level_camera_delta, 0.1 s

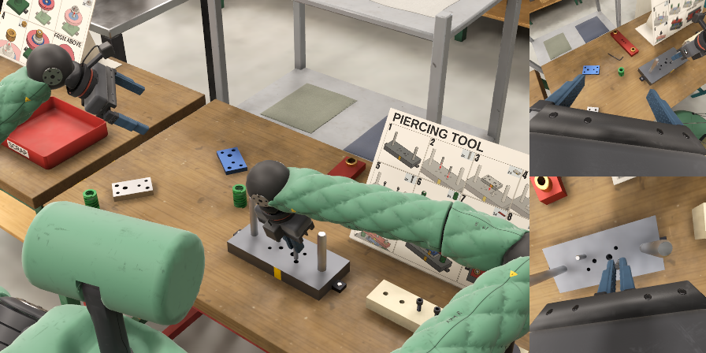R 16 1071 1224, 22 94 24, 74 0 -67, 9. L -299 839 1405, 71 65 27, 16 23 -96, 110. Camera 1149, -3 59 81, 100 4 0

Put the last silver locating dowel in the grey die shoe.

R500503500500500500491 L500500500
